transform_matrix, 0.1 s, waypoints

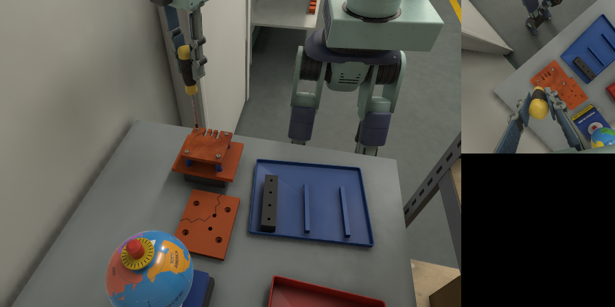R 401 -405 266, 1 -1 -100, 50 86 0, 32. Base. Camera 902 -241 589, -65 -12 -75, -14 99 -3
matrix: -0.863 0.505 0.009 0.401 0.505 0.863 -0.007 -0.405 -0.011 -0.001 -1.000 0.266; gripper: 0.032
base: 0.000 0.000 0.000

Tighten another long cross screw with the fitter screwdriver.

matrix: -0.862 0.506 0.010 0.401 0.506 0.863 -0.007 -0.405 -0.012 -0.001 -1.000 0.263; gripper: 0.023
